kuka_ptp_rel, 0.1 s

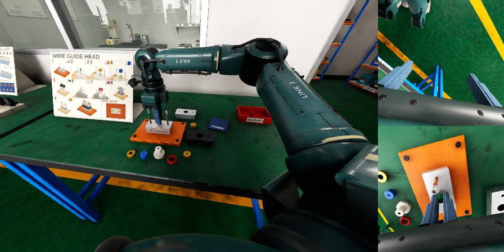R joints 112 26 -107 79 -69 87 -4, 526 -130 69, 0 0 -100, 80 -60 0, 11. L joints 25 133 1 111 138 -100 16, 264 388 240, 0 0 -100, 0 100 0, 110. Torso joints 243. Base. Head -28 37. Camera 105 -41 345, 71 -37 -60, -47 -88 0

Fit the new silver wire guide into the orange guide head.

R: PTP_REL {A1 0.08, A2 0.05, A3 0.03, A4 0.09, A5 0.04, A6 0.04, A7 0.05}
R: GRIP(0.5)
